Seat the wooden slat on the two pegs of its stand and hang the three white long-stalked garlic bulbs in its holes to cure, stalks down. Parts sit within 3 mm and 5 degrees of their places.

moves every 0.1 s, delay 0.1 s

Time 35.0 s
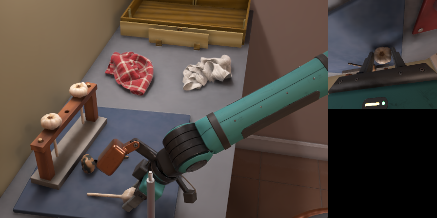C536 R478697434445582514475500403046

hold
R501499500500500500500
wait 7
R501496499
R501492500499500500500
R500483500495502499500
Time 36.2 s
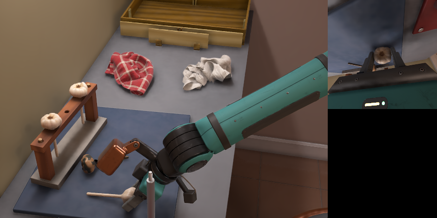C536 R478697434445582514475500403046

R499473501490505499500
R495460503481510497500
R491450506474515495500
R486444511469518492500
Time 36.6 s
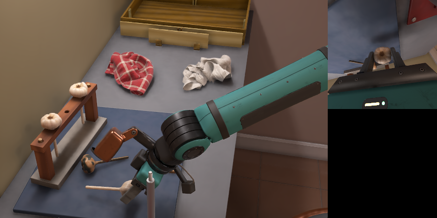C536 R477687434447585507467487406046

R483441515466520490500
R480442519466521488500
R477442522467521486500
R475445525468521483500
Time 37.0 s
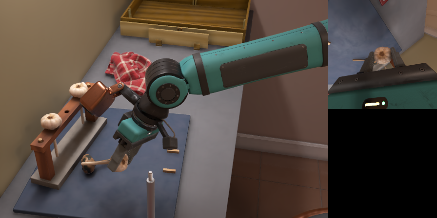C536 R470668440457589484443459428046

R473448528469520481500
R471451531471520480500
R469454534473519479500
R468459537475519477500
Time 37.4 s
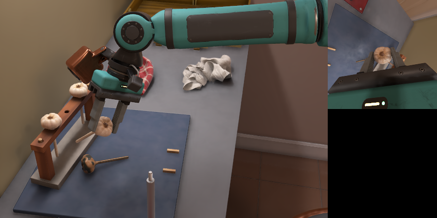C536 R462653448468587463422453457046

R467463539477517476500
R466469541479516476500
R465473543480515476500
R465480544483513477500
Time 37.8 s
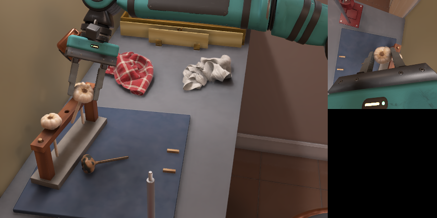C536 R449638463483580442404472490046

R466487543485511479500
R473495535489508483500
R480500525492506488500
R489502515496503493500
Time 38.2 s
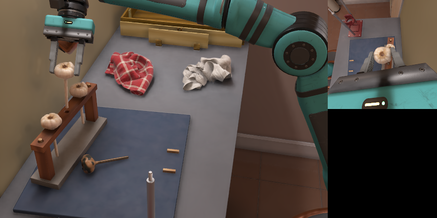C536 R438634477492572431400495506046

R495503507498501496500
R499502503
hold
hold
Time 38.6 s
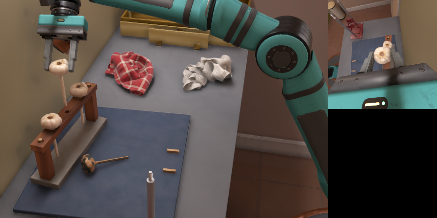C536 R436635479495570429400500508046

hold
R501502500
R502507500
R502516500
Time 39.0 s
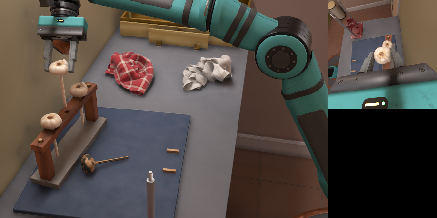C536 R435637479495570429400500508046

R502524500
R501531500
R501535501
R501536501500501500500
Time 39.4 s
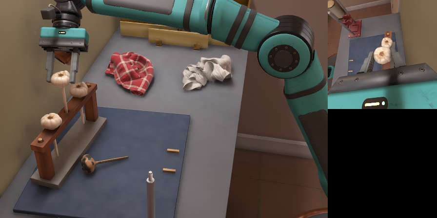C536 R436645479495570429400500508046

R502535501
R502531500
R502526500500500500500
R501520500
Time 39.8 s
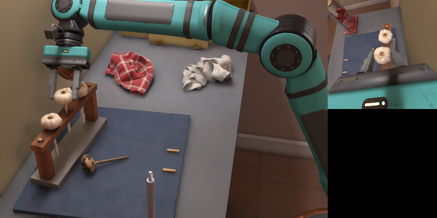C536 R436657479494570429400501508046

R501516501
R501511501
R502506501
R502502500
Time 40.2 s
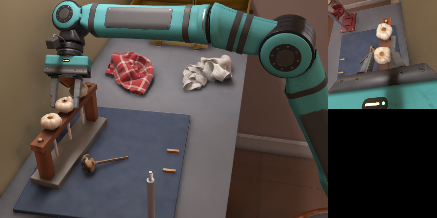C536 R436663479495570429400501508046

hold
hold
R501501500500500500513
hold
hold
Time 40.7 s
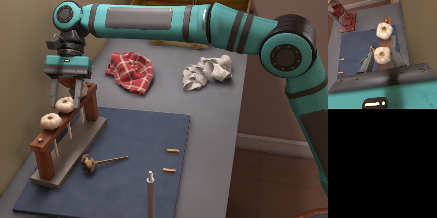C536 R435664479495570429400501508059

R502498500
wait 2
R501496502
R502492504
R502484508
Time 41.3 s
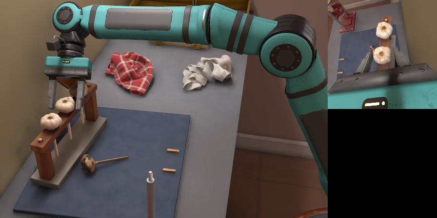C536 R435663480495570429400501508059

R505474511
R511461509
R519451504500500500540
R526447495500500500540
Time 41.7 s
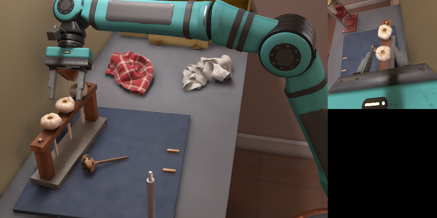C536 R437654483495570429400501508059

R530449490500500500540
R528456488500500500525
R525463490
R518473494
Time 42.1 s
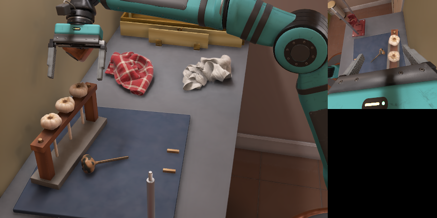C536 R446638479494570429400501509110

R512481497
R506489499
hold
hold
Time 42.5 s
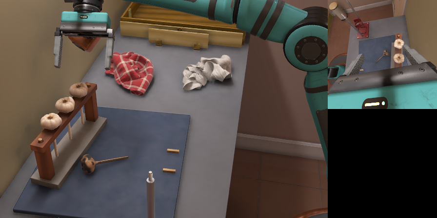C536 R450632478495570429400501509110

hold
hold
hold
hold
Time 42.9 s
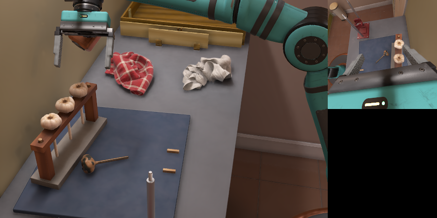C536 R450632478495570429400501508110

hold
hold
hold
hold
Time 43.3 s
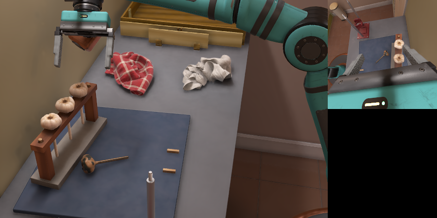C536 R450632478495570429400501508110

done
